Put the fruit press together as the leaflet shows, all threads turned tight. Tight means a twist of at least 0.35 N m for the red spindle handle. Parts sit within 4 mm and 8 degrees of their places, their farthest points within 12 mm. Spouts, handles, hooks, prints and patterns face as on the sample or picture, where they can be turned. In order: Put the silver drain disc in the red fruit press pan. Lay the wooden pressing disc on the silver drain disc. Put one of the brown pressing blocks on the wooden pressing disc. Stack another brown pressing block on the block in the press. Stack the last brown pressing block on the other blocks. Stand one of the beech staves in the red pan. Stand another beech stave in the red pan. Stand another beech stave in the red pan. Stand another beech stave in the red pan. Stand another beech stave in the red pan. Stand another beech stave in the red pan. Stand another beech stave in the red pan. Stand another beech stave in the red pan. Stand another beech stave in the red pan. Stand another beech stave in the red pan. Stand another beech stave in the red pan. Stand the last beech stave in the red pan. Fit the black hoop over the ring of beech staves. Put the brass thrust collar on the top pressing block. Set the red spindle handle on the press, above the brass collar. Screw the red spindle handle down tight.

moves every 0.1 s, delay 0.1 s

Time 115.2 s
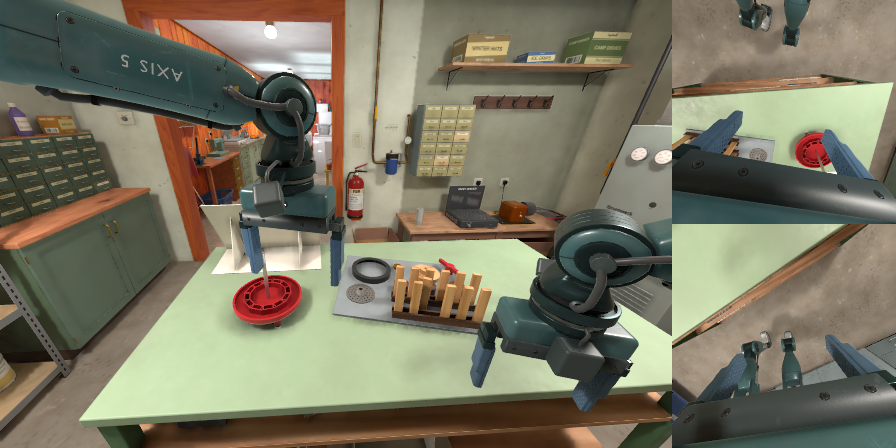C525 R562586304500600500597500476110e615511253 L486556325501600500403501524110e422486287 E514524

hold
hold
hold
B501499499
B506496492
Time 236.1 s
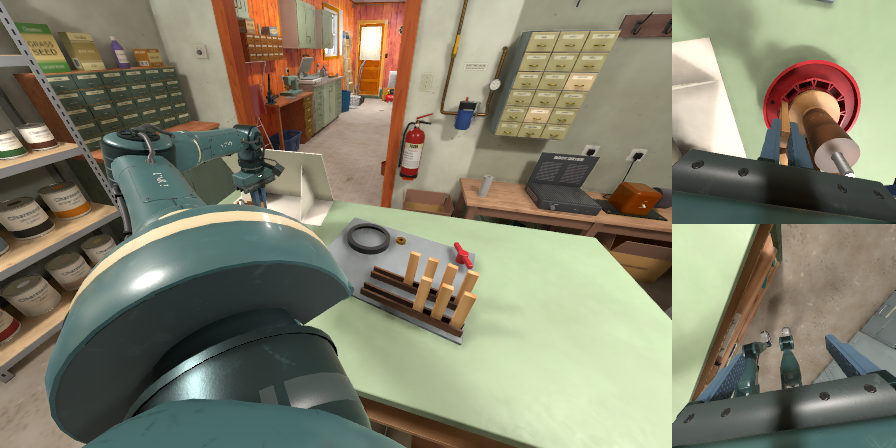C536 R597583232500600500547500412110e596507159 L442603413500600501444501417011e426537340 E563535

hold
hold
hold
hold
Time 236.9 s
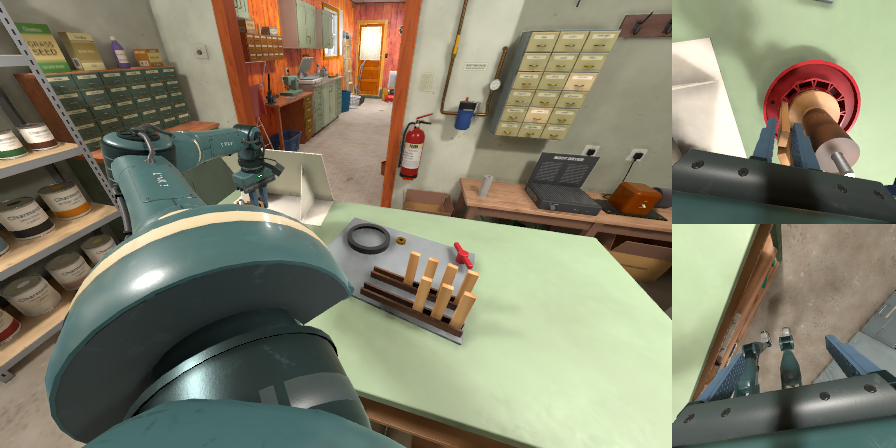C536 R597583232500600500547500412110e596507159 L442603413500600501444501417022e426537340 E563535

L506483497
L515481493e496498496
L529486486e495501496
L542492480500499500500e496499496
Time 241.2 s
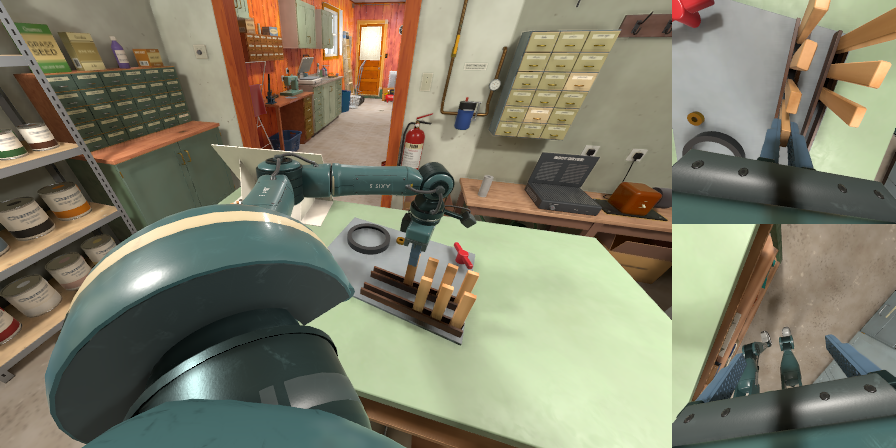C536 R597583232500600500547500412110e596507159 L549610362501600499451500413011e473555359 E563535

hold
L500494500
L500487500
L499478501
L495472502
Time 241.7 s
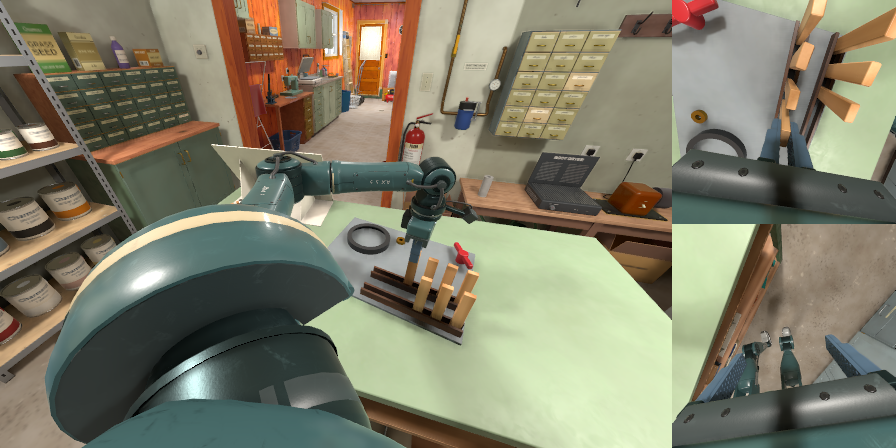C536 R597583232500600500547500412110e596507159 L549606362501600499451500413011e473554359 E563535

L484474507500503500500
L471480513500506500500
L457488519500508500500
L448493523500509500500
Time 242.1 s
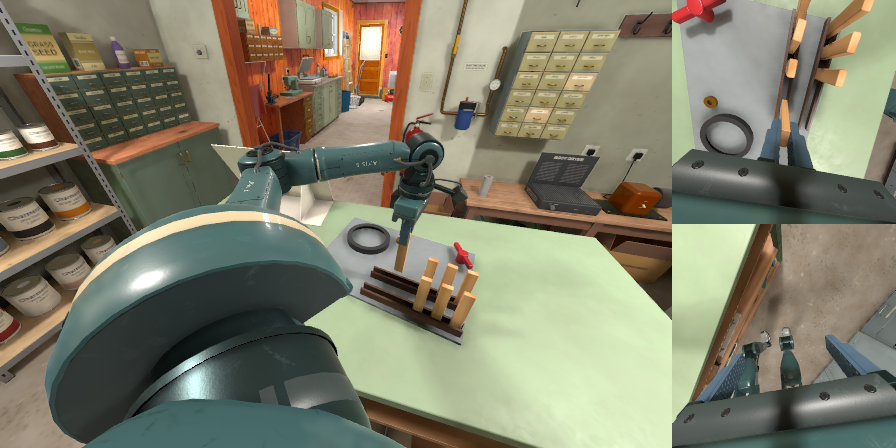C536 R597583232500600500547500412110e595507159 L539596366502600500446501416011e466550359 E563535

L444495525500510501500
L443497525500511501500
L443497525500511500500
L443496526500510500500
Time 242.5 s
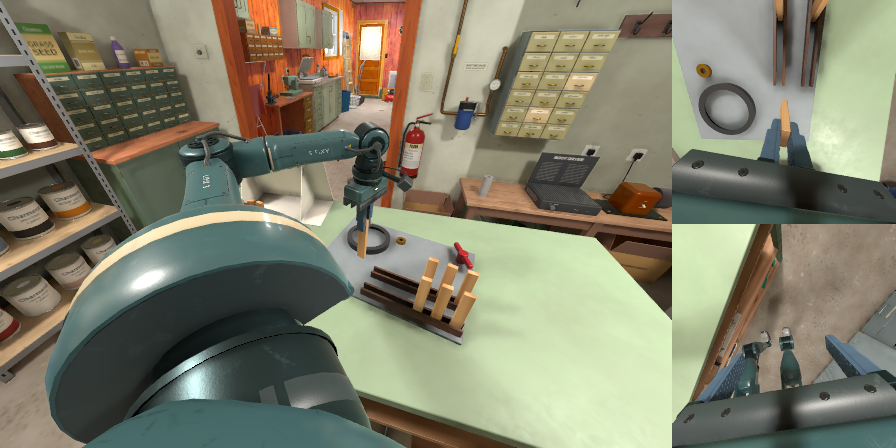C536 R597583232500600500547500412110e596507159 L514594377501600500433501426011e445544353 E563535

L443496526500510500500e469489480
L443497525500511501500
L444496525500511501500
L443496525500510500500
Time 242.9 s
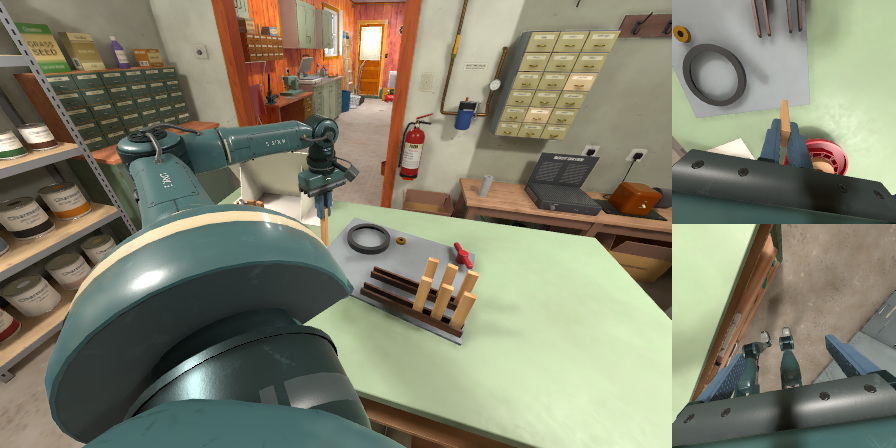C536 R597583232500600500547500412110e596507159 L489592389501600500422501437011e430538343 E563535

L443496525500510500500
L444497525500511501500e489499489
L447499524500510501500
L451501522501508500500
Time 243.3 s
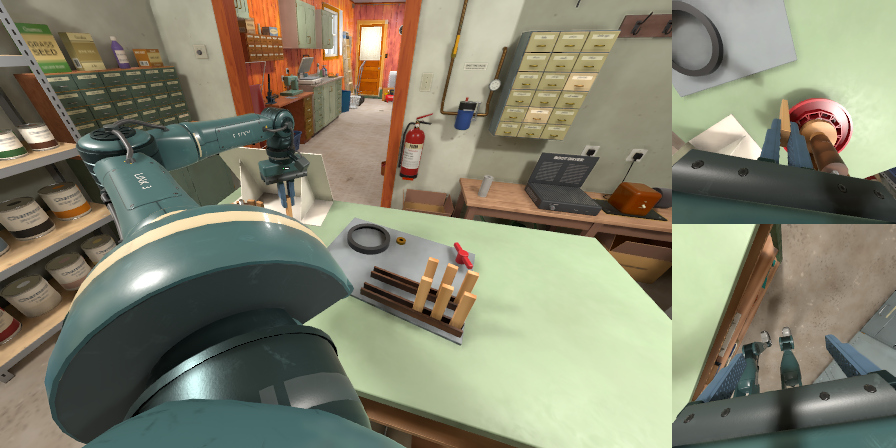C536 R597583232500600500547500412110e596507159 L464591400501600500413501450011e423536337 E563535

L459506518501505500500
L471510513500503501500
L484509507
L494506503
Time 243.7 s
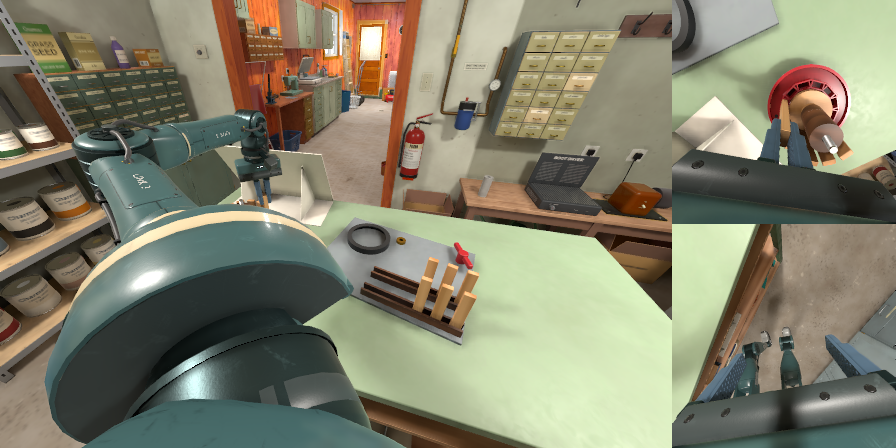C536 R597583232500600500547500412110e596507159 L447594407501600500410501456011e422536336 E563535

L498503501
hold
hold
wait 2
L500502500
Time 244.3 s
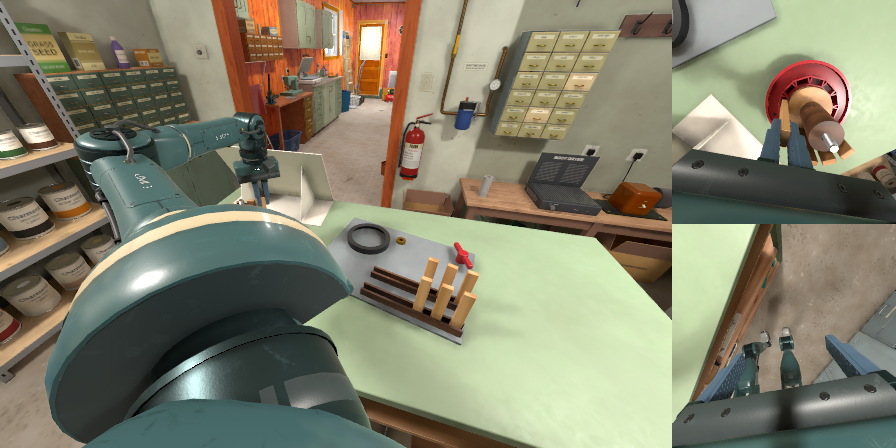C536 R597583232500600500547500412110e596507159 L446595407501600500410501456011e423536336 E563535

L500504500
L501506500
L501508500
L500510500
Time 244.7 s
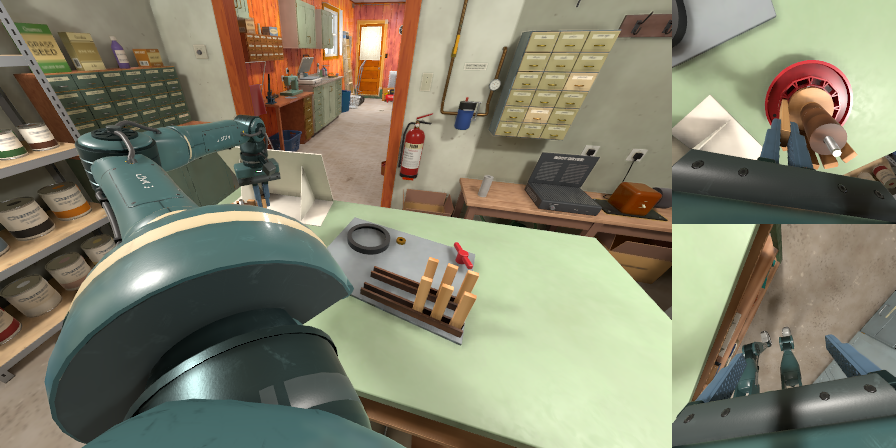C536 R597583232500600500547500412110e596507159 L447597407500600500410501456011e423536336 E563535

L500510500
L500509500
L500509500
L500507500
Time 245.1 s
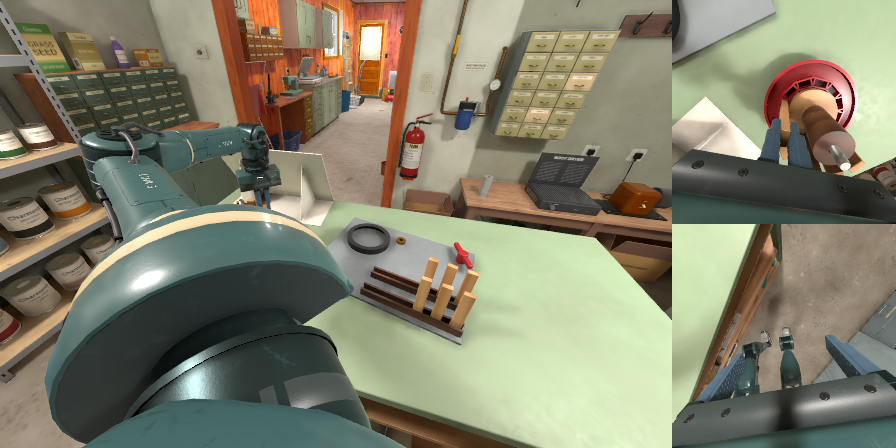C536 R597583232500600500547500412110e596507159 L447601407501600500410501456011e423536336 E563535

L499505500
hold
hold
hold
L500500500500500500511
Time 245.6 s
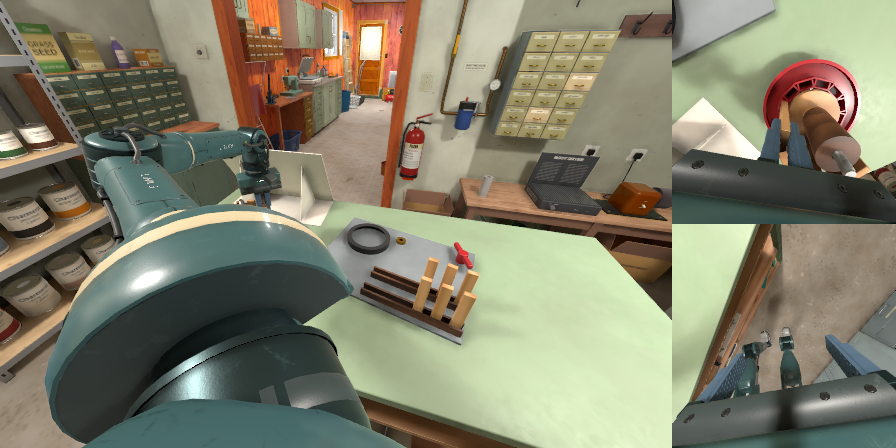C536 R597583232500600500547500412110e596507159 L446603407501600500410501456011e423537336 E563535

hold
hold
hold
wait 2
L500494500
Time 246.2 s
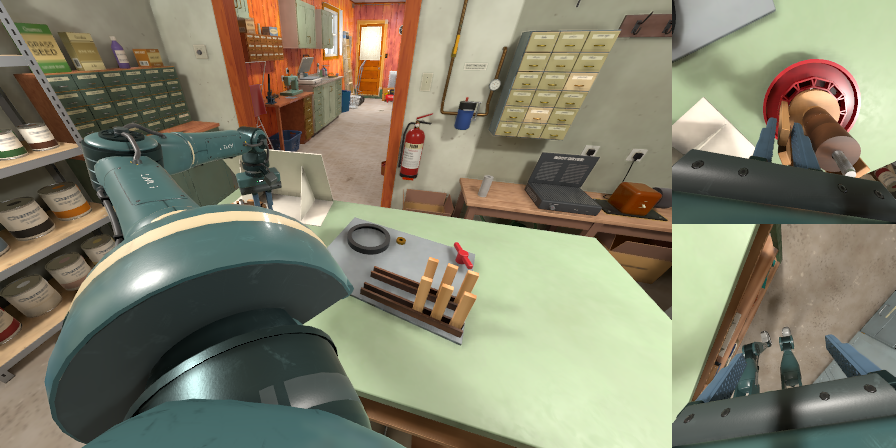C536 R597583232500600500547500412110e596507159 L446603408501600500410501456022e423537337 E563535

L501488499e498501498
L504483493500499500500e494499493
L510481485500497500500e491495489
L521486474500494500500e489495487
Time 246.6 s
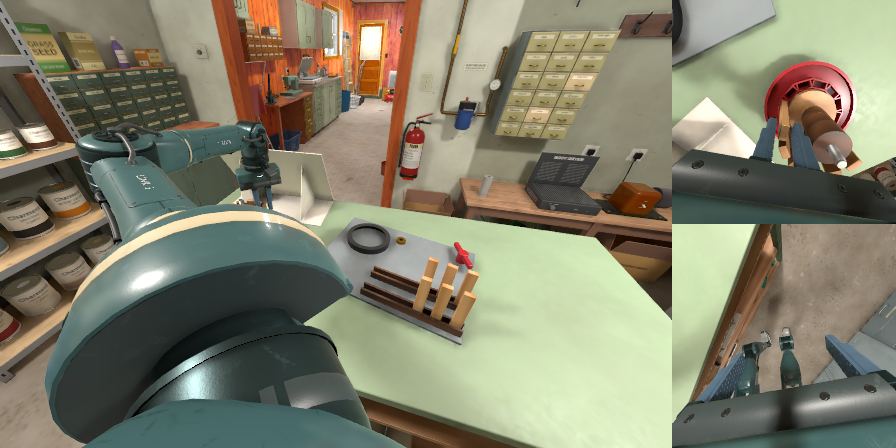C536 R597583232500600500547500412110e596507159 L447598406501600501410501456022e422536335 E563535

L532493464500492500508
L543497463500491500500
L551500465500490500500
L555502467499490499500e507503509
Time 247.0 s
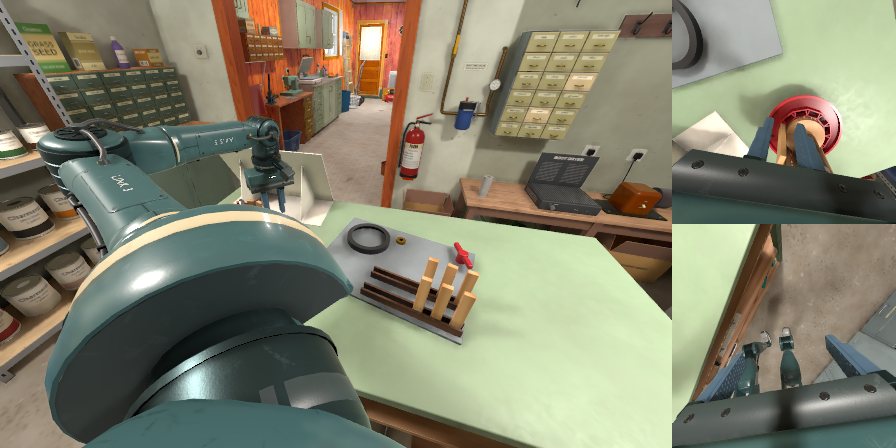C536 R597583232500600500547500412110e596507159 L458594394500600501415501448030e418534330 E563535

L556502468499491499500
L556501469499490500500
L556501469499490500500
L556501469500490499500
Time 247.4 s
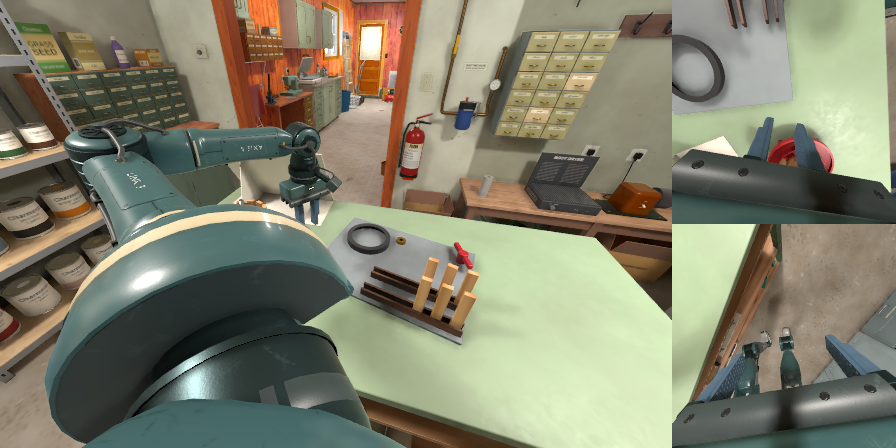C536 R597583232500600500547500412110e596507159 L485595378500600500425500434030e423535336 E563535

L556501468500490499500
L556501469500490500500
L556501469499490500500
L556501469499490499500
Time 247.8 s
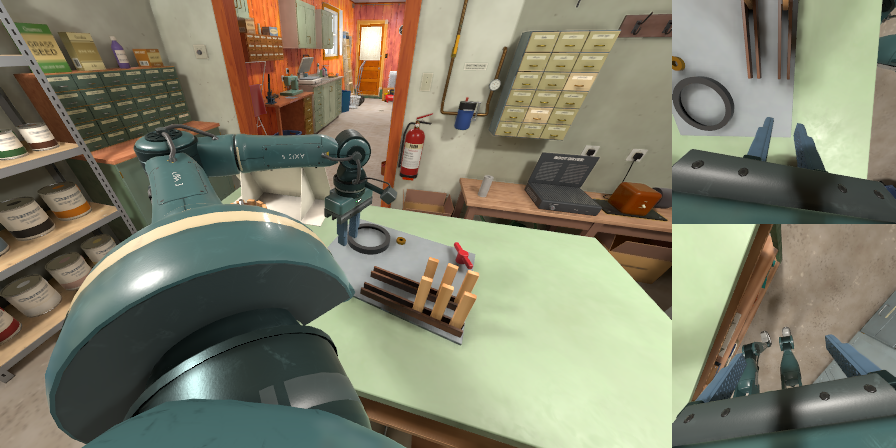C536 R597583232500600500547500412110e596507159 L511595364501600500436501424030e437540348 E563535

L555501469500490500500
L555501469500490500500e559518518
L553502471500490500500e558514512
L543505476500492499500e547511506
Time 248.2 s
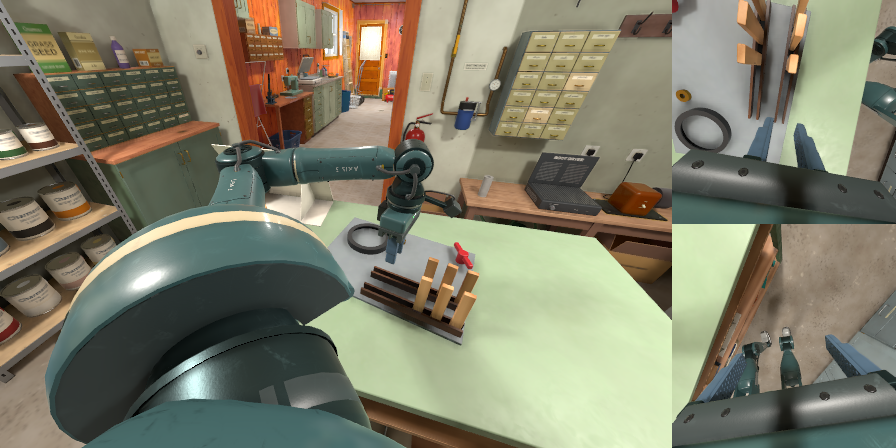C536 R597583232500600500547500412110e596507159 L535596349500600499448499415030e461549358 E563535

L530509482500495499500e532509502
L515509491500497499500
L505508497
L501504500500500500500
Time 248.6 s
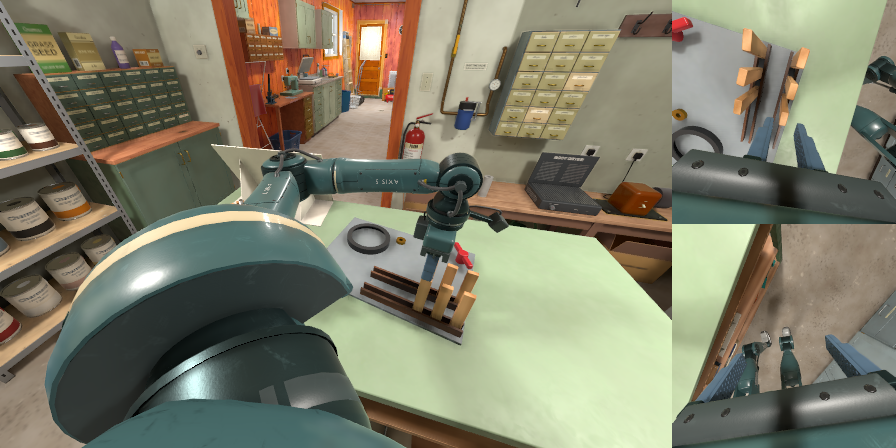C536 R597583232500600500547500412110e595507159 L549599341501600499456500410030e476553360 E563535

hold
hold
hold
hold
L500503500500501500489
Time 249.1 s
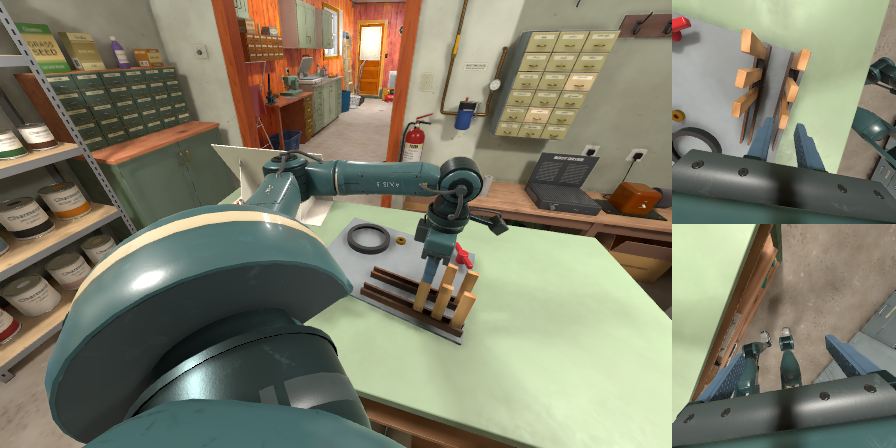C536 R597583232500600500547500412110e596507159 L550600341501600499456500410030e477553359 E563535

L500506500500502500500
L500510500500503500500
L500514500500503500500
L500516500500502500500
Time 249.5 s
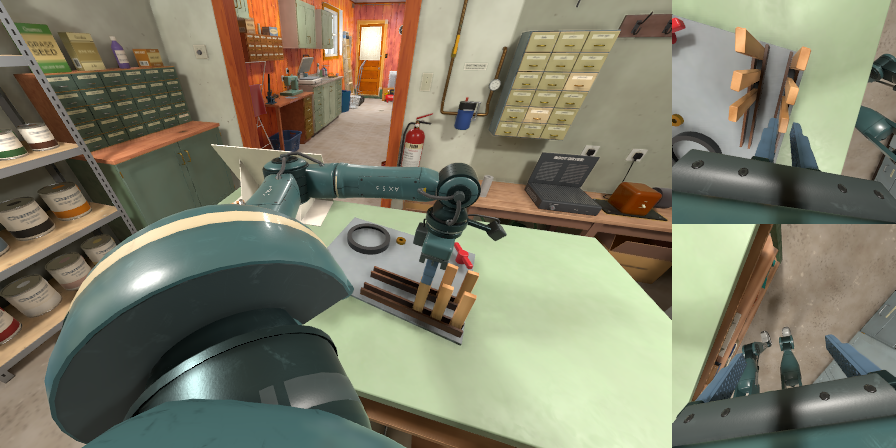C536 R597583232500600500547500412110e596507159 L550603341501600499453500412019e476554359 E563535

L500516500500501500500
L500512500
L500508500
L500504500
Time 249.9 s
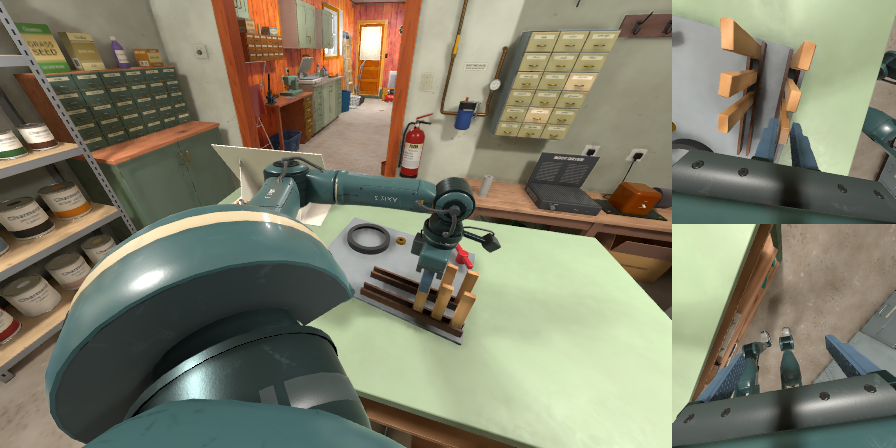C536 R597583232500600500547500412110e596507159 L550609341501600499451500413019e476556359 E563535

hold
hold
L500500500500501500481
hold
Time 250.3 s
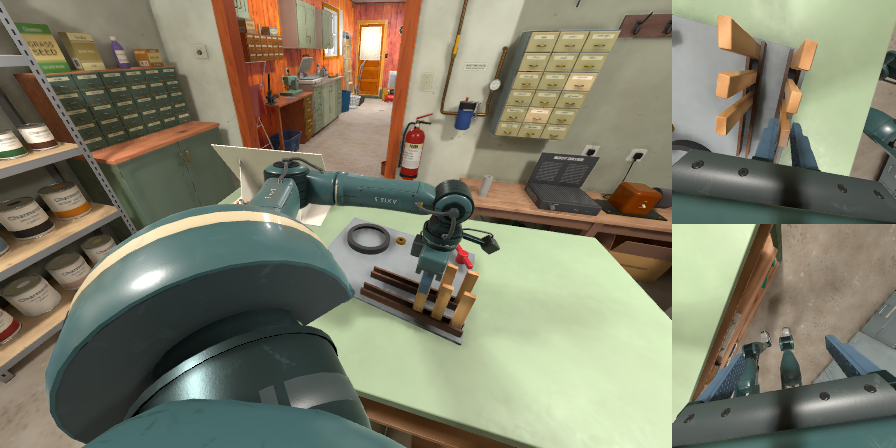C536 R597583232500600500547500412110e596507159 L550610341501600499451500413017e476556359 E563535

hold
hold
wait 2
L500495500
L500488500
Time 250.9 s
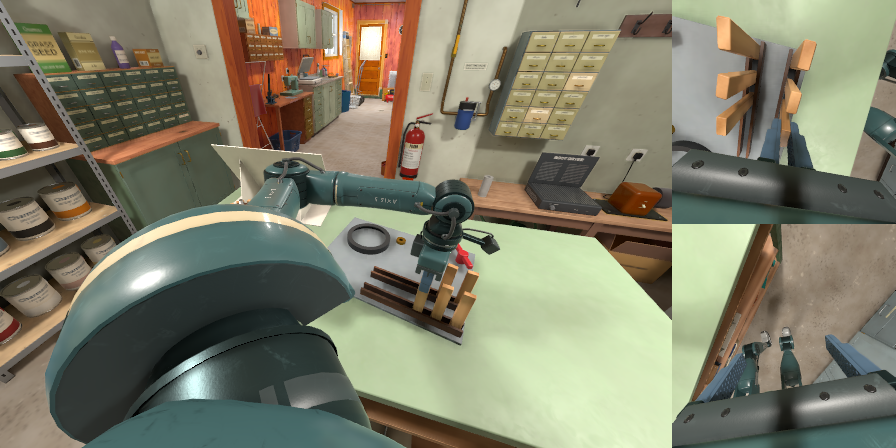C536 R597583232500600500547500412110e596507159 L550610342501600499451500413011e476556359 E563535

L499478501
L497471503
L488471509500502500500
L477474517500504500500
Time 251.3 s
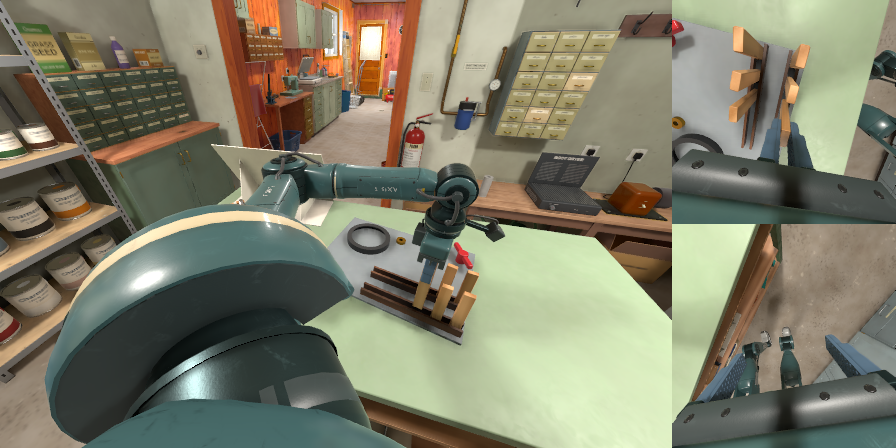C536 R597583232500600500547500412110e596507159 L549601342501600499451500413011e476554359 E563535

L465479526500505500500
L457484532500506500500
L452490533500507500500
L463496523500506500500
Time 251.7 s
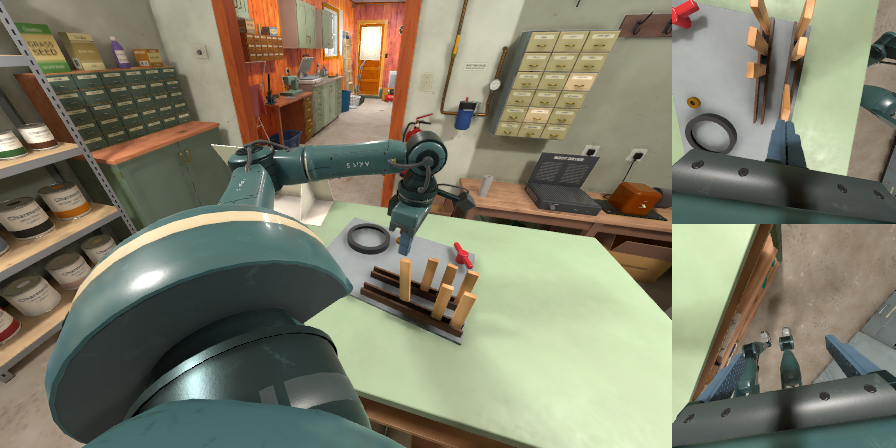C536 R597583232500600500547500412110e596507159 L535591353501600500444500417000e460548358 E563535

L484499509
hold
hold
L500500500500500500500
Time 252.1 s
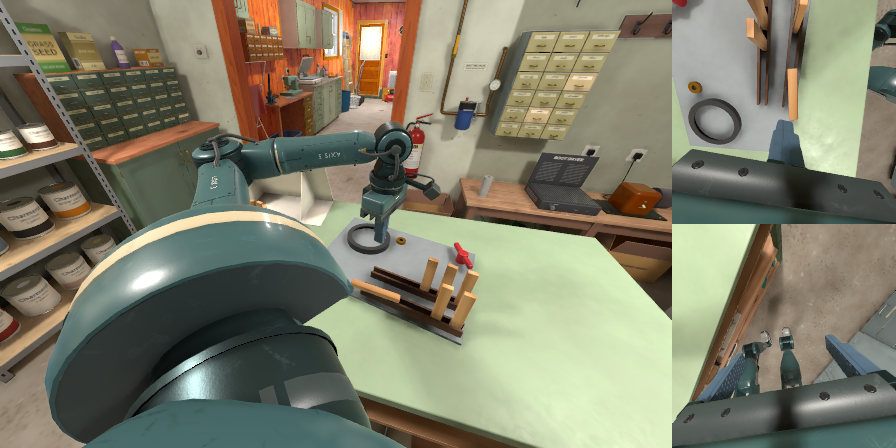C536 R597583232500600500547500412110e595507159 L525590359502600500440501420000e450545355 E563535

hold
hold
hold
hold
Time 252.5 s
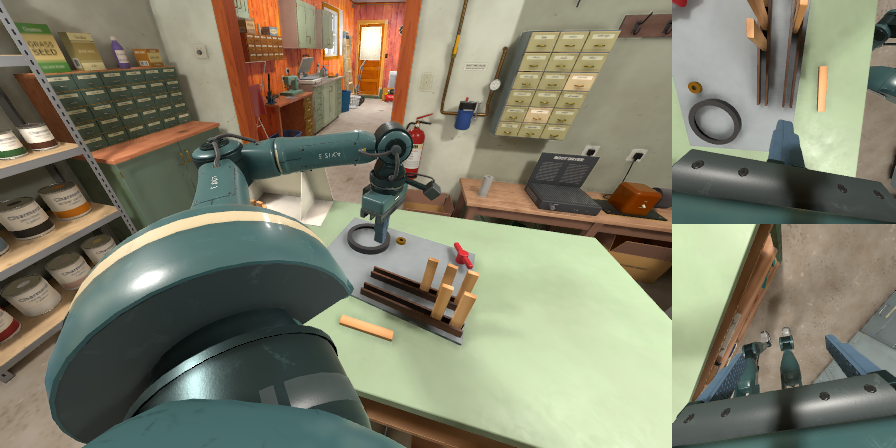C536 R597583232500600500547500412110e596507159 L525590359502600500440501420000e450545355 E563535

hold
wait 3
L496507496497498496540
L492516490494496492540
L486528482490494486540
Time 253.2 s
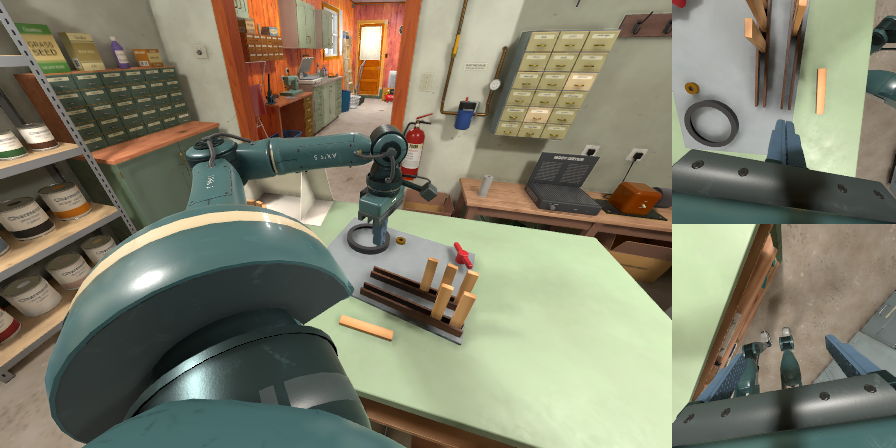C536 R597583232500600500547500412110e595507159 L524592357506600497441501419004e447544354 E563535

L482537476487492480540
L479541473485490476535
L478541472485489475500e459482464
L480538474487489476500
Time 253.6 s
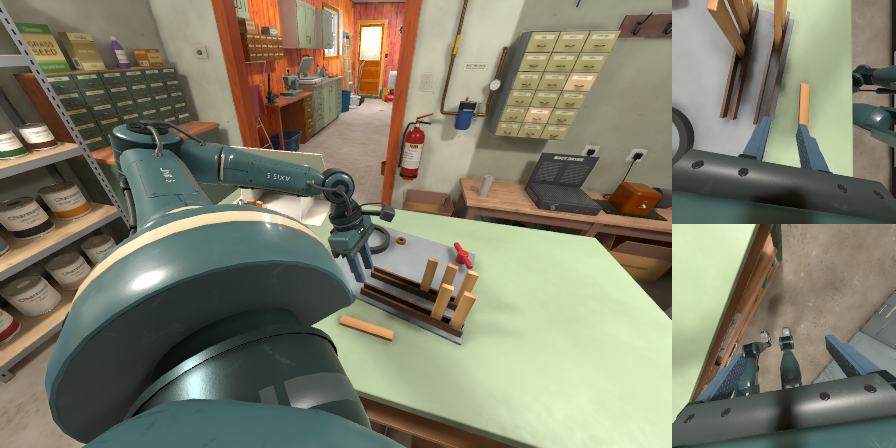C536 R597583232500600500547500412110e596507159 L516609347537591480453500412040e429536342 E563535

L481534478490490477500
L484527484493492482500e483508482
L489519489496494488500
L494511494498497494500
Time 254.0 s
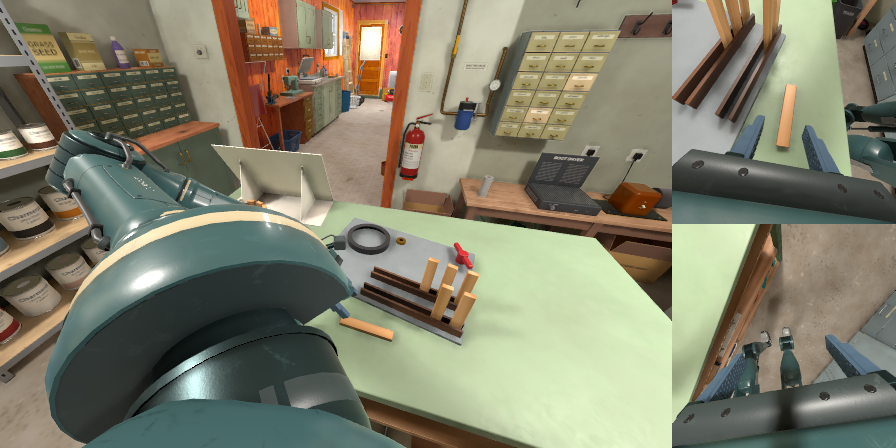C536 R597583232500600500547500412110e596507159 L508623339565572476466500406053e418536331 E563535

L498504498499500498500
hold
hold
hold
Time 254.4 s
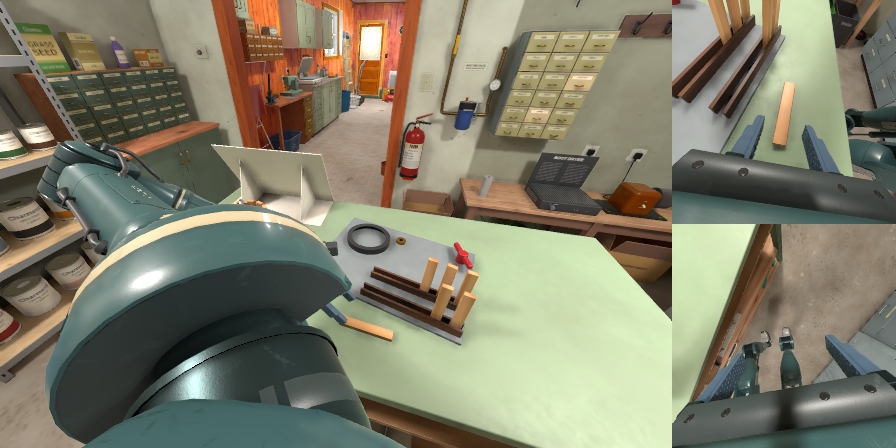C536 R597583232500600500547500412110e596507159 L507624338568570477467500406053e416539328 E563535

L500502499500500500480
L500505499
L500509499
L501512499499500499500
L501513499
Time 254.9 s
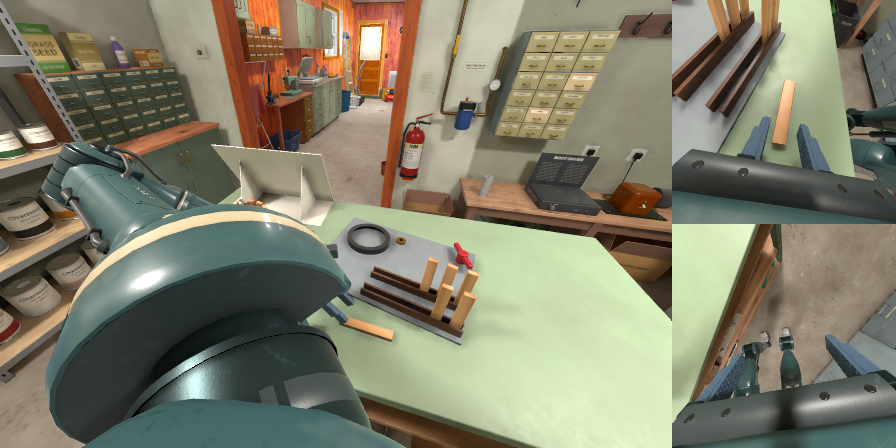C536 R597583232500600500547500412110e596507159 L507627337568570476467500406033e417540329 E563535

L500513499
L500512499500499500500
L500509500
L500506500
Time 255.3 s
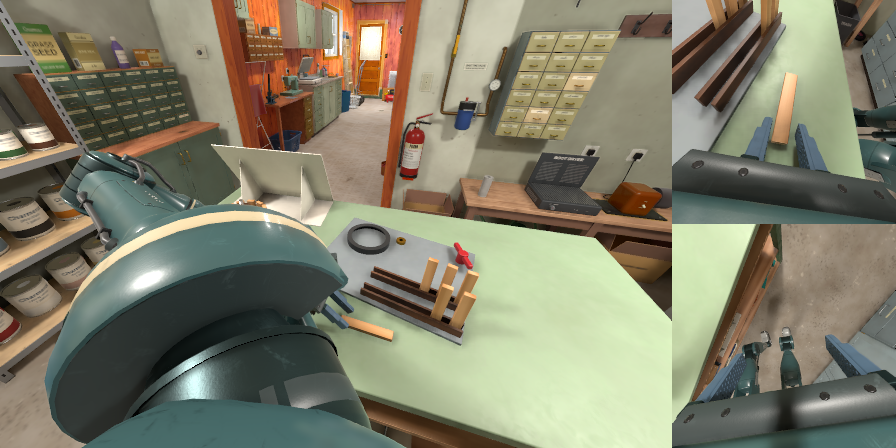C536 R597583232500600500547500412110e596507159 L508632337569569476468500405033e418543331 E563535

L500504500
hold
hold
L500500500500500500478
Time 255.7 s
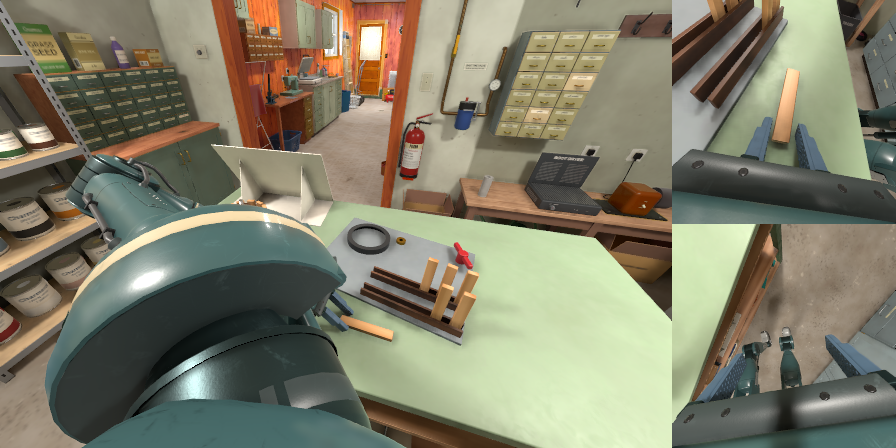C536 R597583232500600500547500412110e596507159 L507634337569569477468500405033e418545332 E563535

hold
hold
hold
hold
